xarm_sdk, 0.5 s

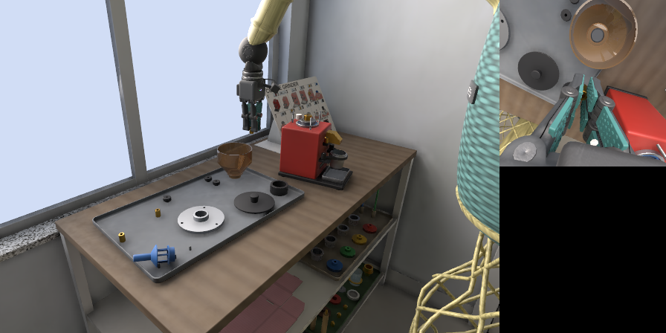R 728 -325 996, 1 -1 -100, -6 -100 0, 8. Base. Camera 301 628 1327, 38 -83 -42, -91 -42 1
arm.set_servo_cartesian([728.4, -324.8, 995.7, 179.7, -0.5, -3.6])
arm.set_gripper_position(59)
base.move(0.0, 0.0, 0.0)

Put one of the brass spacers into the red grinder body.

arm.set_servo_cartesian([676.2, -429.3, 1049.6, 179.4, -0.2, -3.6])
arm.set_gripper_position(0)
base.move(0.0, 0.1, 0.0)
